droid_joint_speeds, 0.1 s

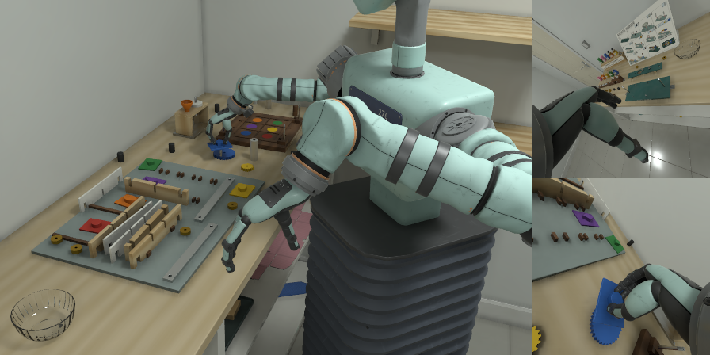R joints -40 45 43 102 80 -63 15, 193 -648 67, 1 1 -100, 88 -47 0, 19, tips 13 23 104, 17 55 105, 3 54 105. L joints 70 88 -42 113 108 -93 73, 484 315 361, 0 -1 -100, -100 0 0, 81, tips 13 10 103, 18 -89 104, 3 -90 105. Torso joints 294. Base. Camera 753 897 828, -37 -80 -48, -91 42 2

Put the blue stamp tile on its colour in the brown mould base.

[-0.03, -0.20, 0.29, -0.25, -0.21, -0.06, 0.28, 0.95, 0.000, 0.000, 0.000, 0.000, 0.000, 0.000, 0.000, 0.000, 0.000, 0.00, 0.00, 0.00, 0.00, 0.00, 0.00, 0.00, 0.00, 0.000, 0.000, 0.000, 0.000, 0.000, 0.000, 0.000, 0.000, 0.000, 0.001, 0.000, 0.000, 0.00]
